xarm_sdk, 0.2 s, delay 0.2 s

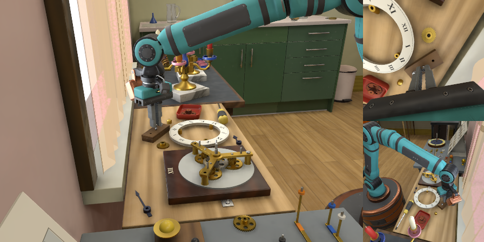R 856 84 46, 0 0 -100, 56 83 0, 10. Camera 548 897 417, 24 -89 -39, -97 -25 -3
arm.set_servo_cartesian([855.5, 83.8, 45.9, 180.0, 0.1, 145.9])
arm.set_gripper_position(74)

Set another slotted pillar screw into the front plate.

arm.set_servo_cartesian([838.9, 104.1, 95.2, 180.0, 0.1, 153.6])
arm.set_gripper_position(0)
